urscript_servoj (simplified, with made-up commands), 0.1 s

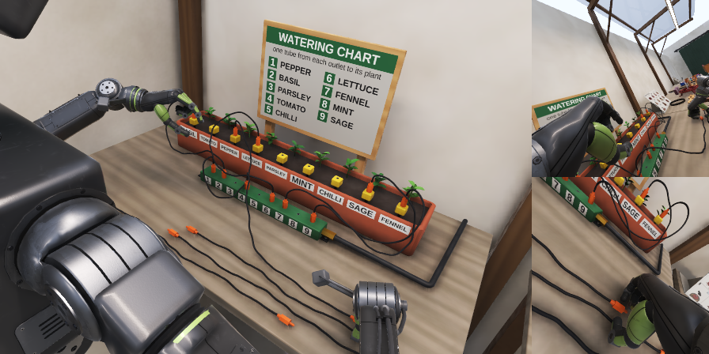R joints 1 69 -18 105 52 -46 23, 440 -409 0, -1 0 -100, 100 7 -1, 18, tips 17 22 106, 17 66 108, 6 44 75, -10 40 66, -21 39 60. L joints 30 45 -17 104 112 -48 -38, 502 141 253, 24 -73 -64, -44 51 -74, 22, tips 15 -21 124, 16 -73 126, 7 -43 74, -10 -40 66, -22 -39 60. Torso joints 413. Base. Camera -79 -469 664, 70 45 -56, 58 -81 8
right: servoj([0.0184, 1.2127, -0.3114, 1.8326, 0.9035, -0.7944, 0.3990])
right: rq_move(207)
right: set_thumb([0.017, 0.022, 0.106])
right: set_index([0.017, 0.066, 0.108])
right: set_middle([0.006, 0.044, 0.075])
right: set_ring([-0.010, 0.040, 0.066])
right: set_little([-0.021, 0.039, 0.060])
left: servoj([0.5165, 0.7828, -0.2930, 1.8111, 1.9536, -0.8351, -0.6670])
left: rq_move(196)
left: set_thumb([0.015, -0.021, 0.124])
left: set_index([0.016, -0.073, 0.126])
left: set_middle([0.007, -0.043, 0.074])
left: set_ring([-0.010, -0.040, 0.066])
left: set_little([-0.022, -0.039, 0.060])
set_torso([0.413])
set_base([0.000, 0.000, 0.0000])

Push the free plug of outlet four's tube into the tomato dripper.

right: servoj([0.0249, 1.1948, -0.3193, 1.8171, 0.8899, -0.7944, 0.3989])
right: rq_move(206)
right: set_thumb([0.016, 0.019, 0.106])
right: set_index([0.018, 0.061, 0.108])
right: set_middle([0.006, 0.043, 0.074])
left: servoj([0.5181, 0.7814, -0.2944, 1.8088, 1.9531, -0.8356, -0.6673])
left: set_thumb([0.015, -0.020, 0.125])
left: set_ring([-0.010, -0.040, 0.065])
left: set_little([-0.021, -0.039, 0.060])
set_base([0.000, 0.000, -0.0001])
